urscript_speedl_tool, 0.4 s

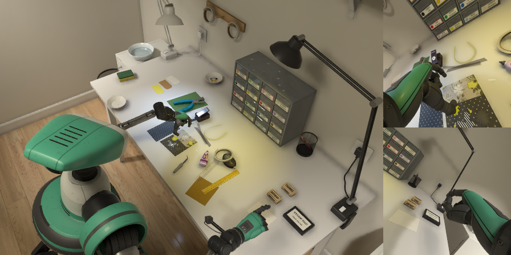R 255 1129 614, 55 75 37, 61 -67 43, 0, tips 32 78 94, 29 110 122, 5 40 64, -10 37 59, -22 37 54. L -41 1226 1180, 10 99 -4, -69 4 -72, 45, tips 15 -7 120, 15 -90 123, 6 -43 74, -10 -40 66, -21 -39 60. Camera 1280, 0 72 70, 100 0 0

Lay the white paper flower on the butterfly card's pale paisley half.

speedl(in_tool([0.000, 0.000, 0.000, 0.00, 0.00, 0.00]), a=5) # right
rq_move(255) # right
set_thumb([0.000, 0.000, 0.000]) # right
set_index([0.000, 0.000, 0.000]) # right
set_middle([0.000, 0.000, 0.000]) # right
set_ring([0.000, 0.000, 0.000]) # right
set_little([0.000, 0.000, 0.000]) # right
speedl(in_tool([0.014, 0.031, -0.162, 0.80, 0.08, 0.07]), a=5) # left
rq_move(124) # left
set_thumb([0.002, 0.004, 0.003]) # left
set_index([0.000, 0.000, 0.000]) # left
set_middle([0.000, 0.000, 0.000]) # left
set_ring([0.000, 0.000, 0.000]) # left
set_little([0.000, 0.000, 0.000]) # left
